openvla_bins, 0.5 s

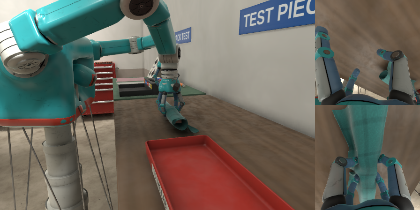R 47 26 825, 2 97 23, -83 -11 54, 43, tips 0 -29 123, 28 0 123, 0 28 123, -29 0 122. L 44 -104 1067, 2 97 23, 100 -4 8, 60, tips 0 37 123, 96 0 109, 0 -37 123, -96 0 108. Base. Camera 267, -3 -97 -23

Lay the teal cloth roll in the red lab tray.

123 82 97 128 128 128 58 128 128 128 128 128 128 128 128 128 128 128 128 128 128 128 128 128 128 122 128 128 128 128 128 128 128 128 128 128 128 128 128 128 128
